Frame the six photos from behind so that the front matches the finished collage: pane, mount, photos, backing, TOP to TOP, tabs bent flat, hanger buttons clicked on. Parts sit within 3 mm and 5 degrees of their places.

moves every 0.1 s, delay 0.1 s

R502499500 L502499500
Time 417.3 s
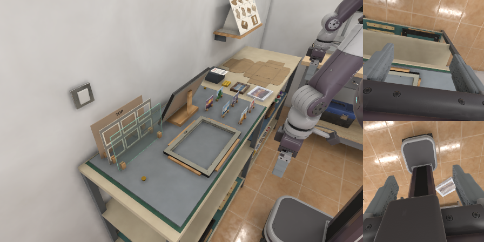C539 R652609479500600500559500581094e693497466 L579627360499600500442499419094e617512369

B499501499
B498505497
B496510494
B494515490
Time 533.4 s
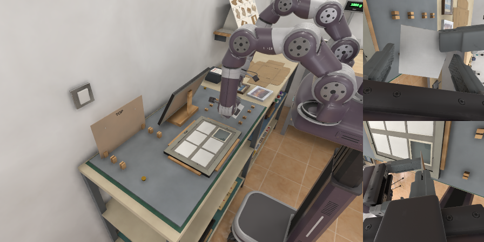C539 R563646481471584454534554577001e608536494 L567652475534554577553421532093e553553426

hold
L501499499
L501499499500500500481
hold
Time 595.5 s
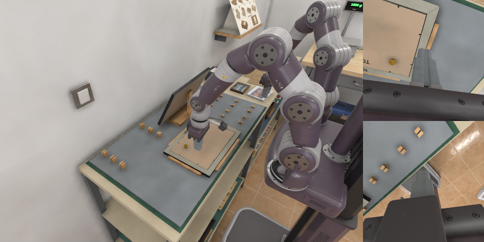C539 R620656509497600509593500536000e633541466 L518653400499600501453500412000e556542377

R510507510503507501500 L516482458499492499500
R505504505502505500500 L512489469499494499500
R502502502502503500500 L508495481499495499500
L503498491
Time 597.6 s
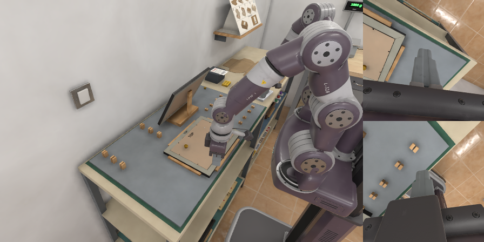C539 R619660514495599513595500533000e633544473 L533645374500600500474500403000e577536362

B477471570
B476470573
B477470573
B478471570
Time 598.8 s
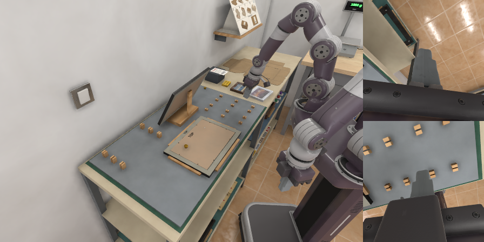C539 R594660513490599510570500572000e625544482 L581645349500600500521500402000e626536358

B490482539
B487477551
B484472561
B483468568
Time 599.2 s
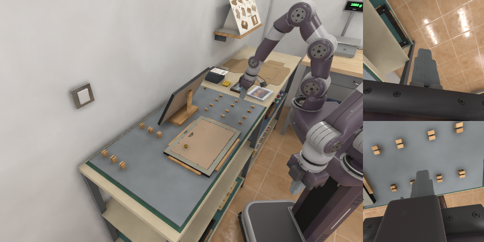C539 R587660511489599509561500579000e621544484 L592645346500600500531500405000e636536361

B483466572
B483466573
B483467572
B483470567
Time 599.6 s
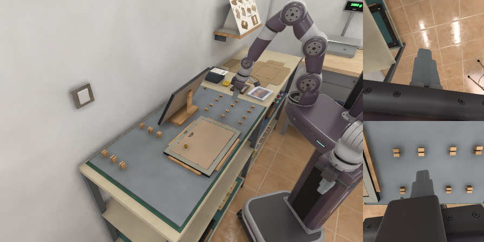C539 R575660507487599506543500590000e614544488 L615645347500600500551500414000e654536370

B485473560
B488477550
B490483538
B493489525
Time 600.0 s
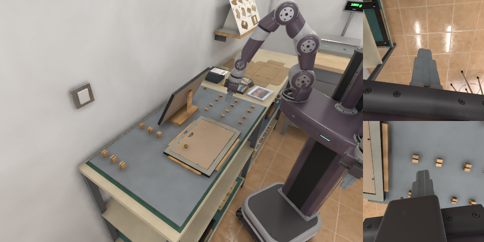C539 R565660502486599503526500597000e607544489 L634645352500600500566500425000e668536381

B497495511
hold
hold
hold
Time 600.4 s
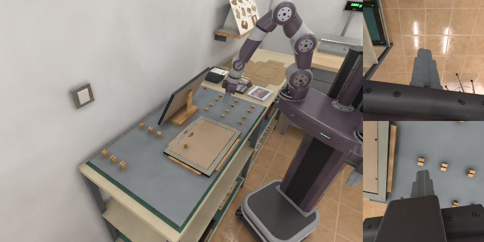C539 R563660500486599503521500598000e605544489 L638645353500600500569500428000e671536384

hold
hold
R504497507500500500534
R505496515500501500500
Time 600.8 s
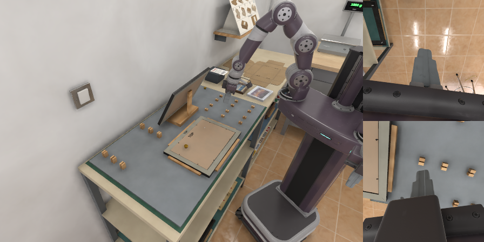C539 R563660500486599503522500598000e605544489 L638645353500600500569500428000e671536384

R503496530500503500500
R498498544500506500500
R494500552500508500500
R492501555501508500500
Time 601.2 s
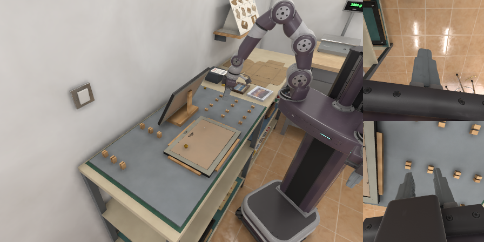C539 R563659512486599503526501597034e606544495 L638645353500600500569500428000e671536384

R490502556501509500500
R489503555501510500500
R487504555501510500500
R486504555501510500500
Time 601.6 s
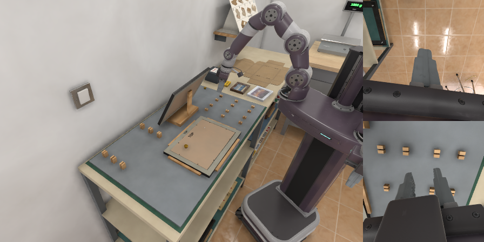C539 R558660539487599504540501592034e601551511 L638645353500600500569500428000e671536384

R485504554501510500500
R484505553501511500500
R483506553501512500500
R482507552501512501500
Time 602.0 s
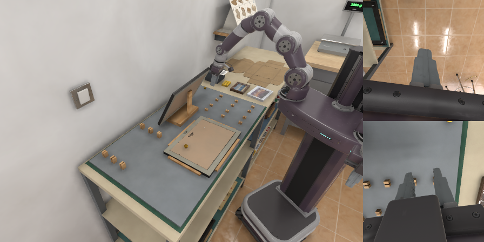C539 R553662559488599506552501585034e597559520 L638645353500600500569500428000e671536384

R480508550502512501500
R480508544502513500500
R483507529501511500500
R487505514501507501500
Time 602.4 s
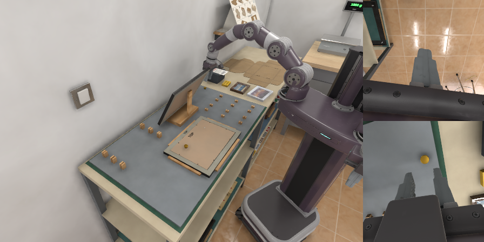C539 R544666582490599508568500573034e591578533 L638645353500600500569500428000e671536384

R494502505501504501500
hold
hold
R500499499
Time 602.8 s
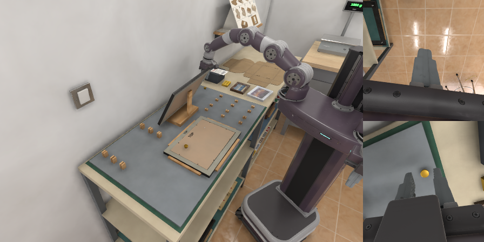C539 R541668585490599509572501569034e590581534 L638645353500600500569500428000e671536384

hold
hold
hold
R500498499
hold
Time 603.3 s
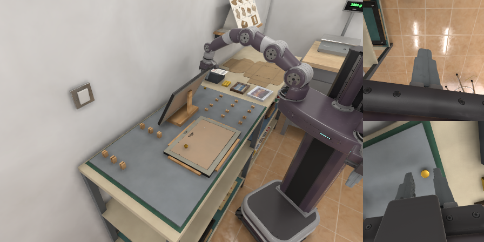C539 R541668585490599509572501569034e590581534 L638645353500600500569500428000e671536384

hold
hold
R504506497
R507514494
R508521492501499500500
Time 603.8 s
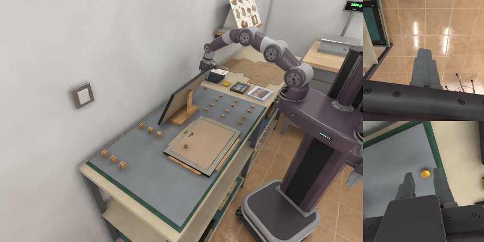C539 R541669584490599510572501569034e589581534 L638645353500600500569500428000e671536384

R508524492
R505523495
R502518498
R501514500
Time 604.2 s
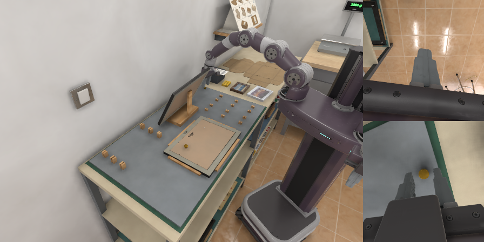C539 R544679582490599510571500570034e589583534 L638645353500600500569500428000e671536384

R500511500
R500505500
R500500500
hold
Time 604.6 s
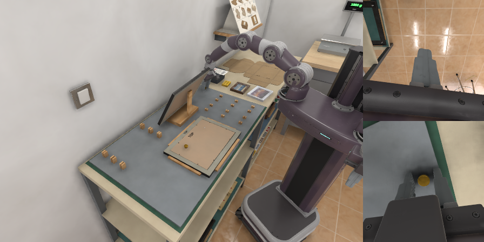C539 R543684582490599510571500570034e588587535 L638645353500600500569500428000e671536384

hold
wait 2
R501499499500500500466
hold
hold
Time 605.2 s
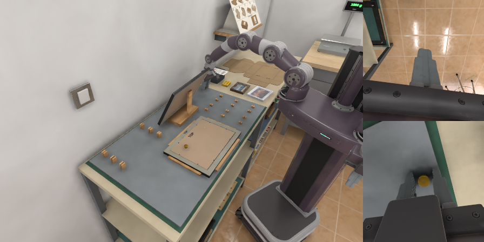C539 R543684582490599510571500570018e588587535 L638645353500600500569500428000e671536384

hold
R503495499
R506488498
R514481491
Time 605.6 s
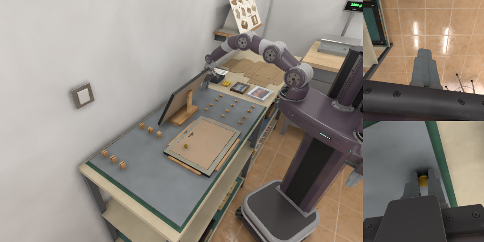C539 R544683582490599510571500570017e589585534 L638645353500600500569500428000e671536384

R526477481500498500500
R534476471500497500500
R537479463499496499500
R535484457499495499500
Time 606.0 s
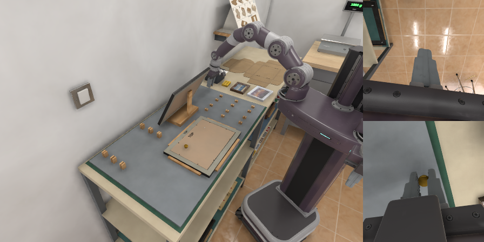C539 R553675574489599511570500572017e594572530 L638645353500600500569500428000e671536384

R531489454499495499500
R527491450499496499500
R523492448499496499500
R520494446499495499500
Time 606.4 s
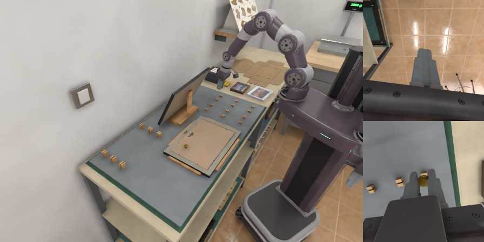C539 R566670555489599510565500576017e602557519 L638645353500600500569500428000e671536384

R516495445499495500500
R512496444499495500500
R508498443499495500500
R504499442499495500500
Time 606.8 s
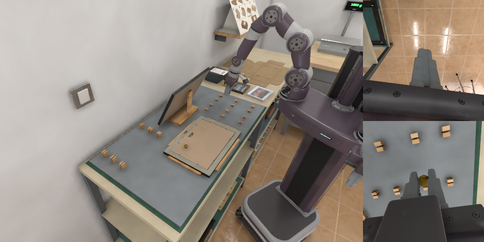C539 R572668531488599509559500581017e605550507 L638645353500600500569500428000e671536384

R500500442499495500500
R497501442499495499500
R493501442498495500500
R489503443498495500500
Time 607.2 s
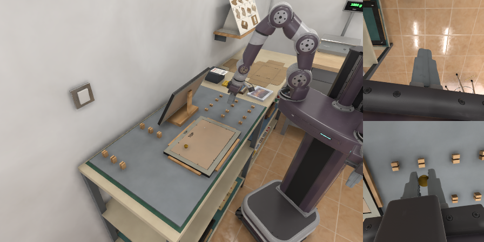C539 R572668507488599509554499584017e606547493 L638645353500600500569500428000e671536384

R484504445499495500500
R478505447499495500500
R471505451498495500500
R464506458498495501500
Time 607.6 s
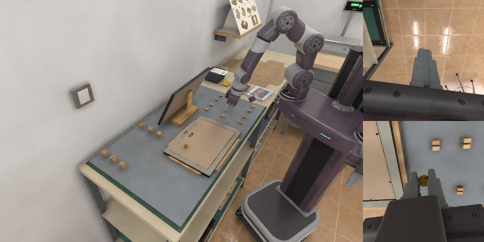C539 R565669484488599508548499588017e603550480 L638645353500600500569500428000e671536384

R457506465499495501500
R453506476499496501500
R451506488499497501500
R457505497499497501500
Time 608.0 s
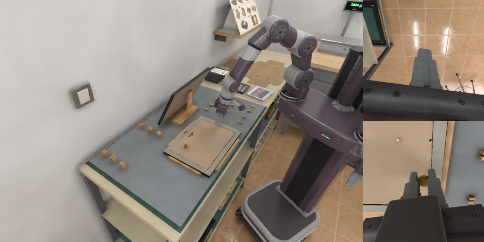C539 R547672469488599506542499591017e592557472 L638645353500600500569500428000e671536384

R469503502
R483501502
R494499501
hold
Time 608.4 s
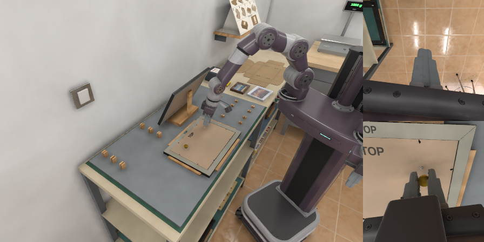C539 R533674469487599505539500592017e584563472 L638645353500600500569500428000e671536384

R500499500
hold
R500502500
R499506501
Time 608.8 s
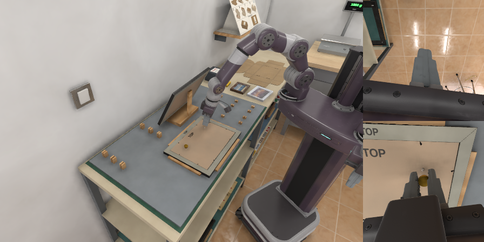C539 R532674469487599505539501592017e584563472 L638645353500600500569500428000e671536384

R499509501
R499510500
R498508500
R498505501
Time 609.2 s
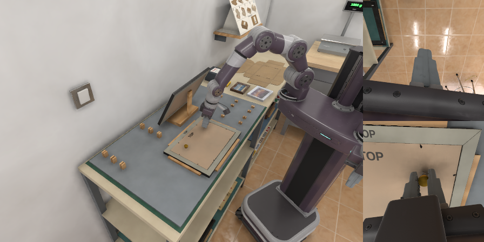C539 R531678469487599505539501592017e581567472 L638645353500600500569500428000e671536384

R499503502
R499502501
R500502501
R501502500
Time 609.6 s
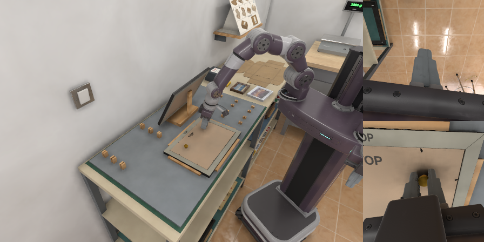C539 R530679469487599505539501592017e581568472 L638645353500600500569500428000e671536384

hold
hold
hold
hold
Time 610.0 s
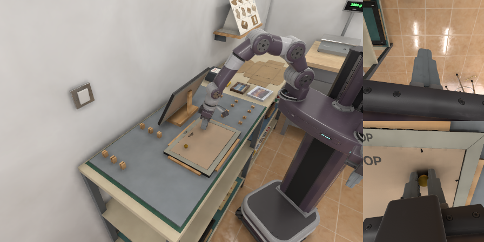C539 R530680469487599505539501592017e580568472 L638645353500600500569500428000e671536384

R501500500500500500511
hold
hold
hold
R501497501
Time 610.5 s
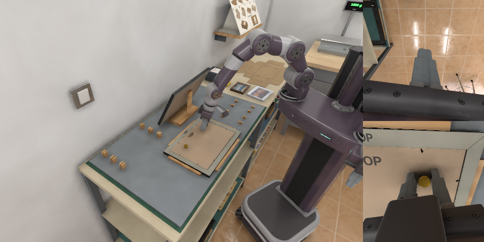C539 R530680469487599505539500592028e580568472 L638645353500600500569500428000e671536384

R501493501500500499500
R501491500499500497500
R500492500497501493500
R500494500497501492500
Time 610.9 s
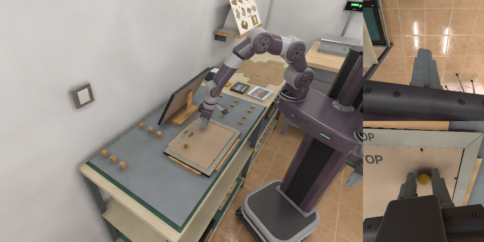C539 R530677469492600503540500592028e580568473 L638645353500600500569500428000e671536384

R500495500497500493500
R501497500498500495500
hold
R502499500
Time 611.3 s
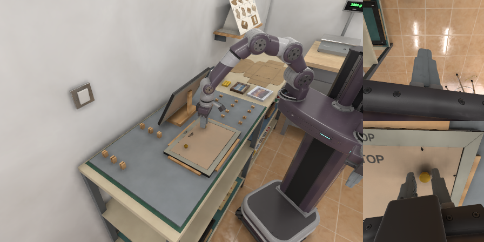C539 R530676469500600500540500592028e578569474 L638645353500600500569500428000e671536384

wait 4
R502499501
hold
hold
hold
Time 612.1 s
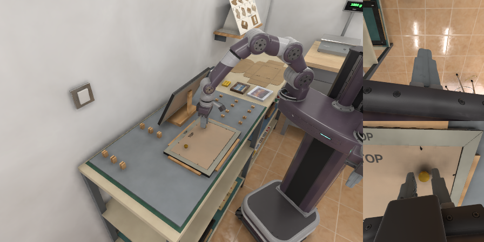C539 R531676469500600500540500592028e578568474 L638645353500600500569500428000e671536384

R501499501500500500472
hold
R501499500
hold
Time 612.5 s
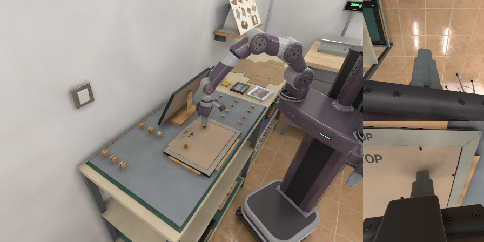C539 R531676469500600500540500592000e578568474 L638645353500600500569500428000e671536384

R501500500
R501502500
R501504500
R501505500
R501506500
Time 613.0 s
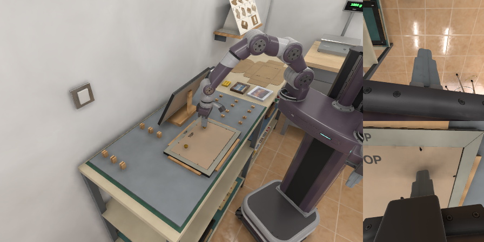C539 R531678469500600500540500592000e578569474 L638645353500600500569500428000e671536384

R501508500
R501510500
R501511500
R501512500
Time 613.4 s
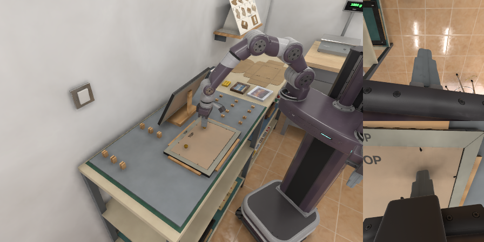C539 R531678469499600500540500592000e577570474 L638645353500600500569500428000e671536384

hold
hold
R501505501
R501498501
R501491501
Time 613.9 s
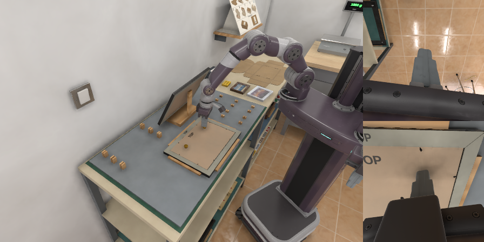C539 R531678469500600500540500592000e577570474 L638645353500600500569500428000e671536384

R501485501500500501500
R503488501
hold
hold
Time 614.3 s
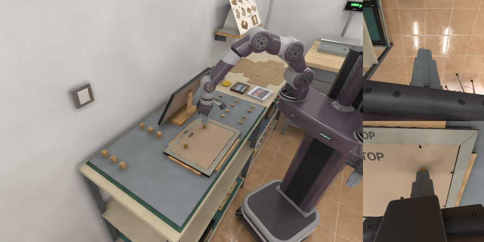C539 R531674470499600500540500592000e580567474 L638645353500600500569500428000e671536384

hold
hold
R501499500
R501495500500499501540
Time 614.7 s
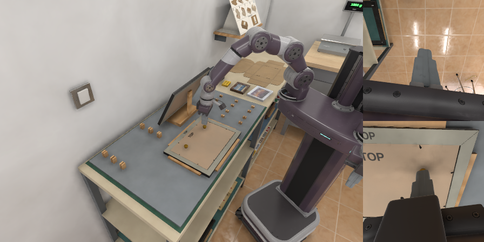C539 R531674470500600500540500592000e580567474 L638645353500600500569500428000e671536384

R501490499500496501540
R501483497500492501540
R501475495500487502539
R503469490500481503500
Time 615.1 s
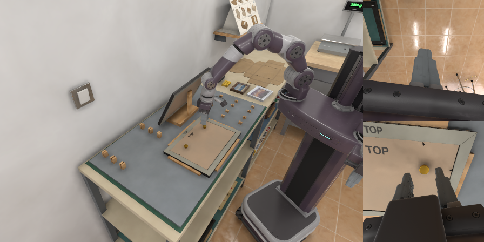C539 R531669469498600500532501595055e581564474 L638645353500600500569500428000e671536384

R504464483500476505500
R506461476500473505500
R508460469500472505500
R508462465500474504500
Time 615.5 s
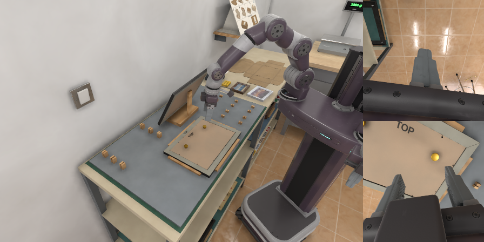C539 R532653460491600498495501600070e590555472 L638645353500600500569500428000e671536384

R509466464500479503500
R508474469500486502500
R506483478500492501500
R503490488
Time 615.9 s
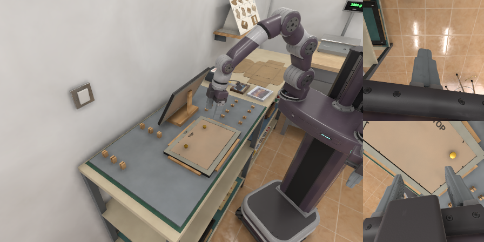C539 R536640446487599496468500595070e599548467 L638645353500600500569500428000e671536384

R502496496499499500500
hold
hold
hold
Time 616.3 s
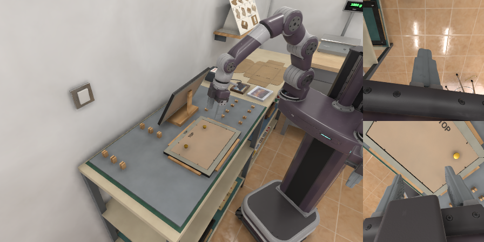C539 R536639444487599495466500594070e601547466 L638645353500600500569500428000e671536384

L501499500500500500540
L501499500500500500540
L501500501500500500540
L501500501500500500530
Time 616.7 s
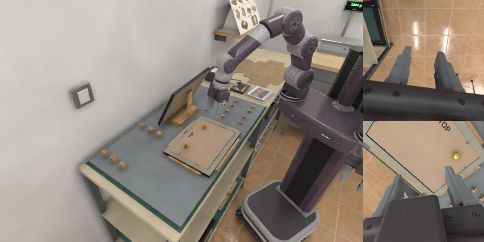C539 R536639444487599495466500594070e600547467 L638645353500600500569500428054e671536384

hold
hold
hold
hold
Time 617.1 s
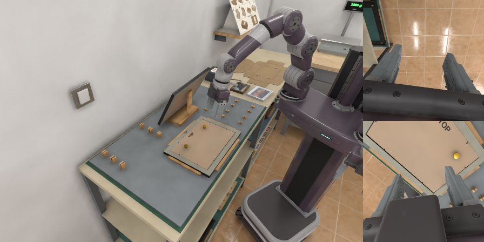C539 R536639444487599495466500594070e600547467 L638645353501600500569500428070e671536384

hold
hold
hold
hold
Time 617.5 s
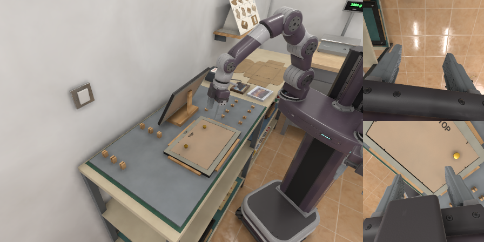C539 R536639444487599495466500594070e600547467 L638645353501600500569500428070e671536384

done
